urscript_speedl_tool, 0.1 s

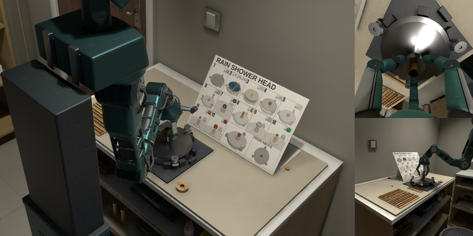R -3 1073 1300, 0 100 5, -56 4 -83, 42, tips 0 -29 152, 26 15 152, -26 15 153. Base. Camera 1171, 2 61 79, 100 -3 0

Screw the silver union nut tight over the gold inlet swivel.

speedl(in_tool([0.000, 0.000, 0.012, -0.10, 0.03, 0.00]), a=5)
rq_move(207)
set_thumb([0.000, 0.000, 0.000])
set_index([0.000, 0.000, 0.000])
set_middle([0.000, 0.000, 0.000])
set_base([0.000, 0.000, 0.00])
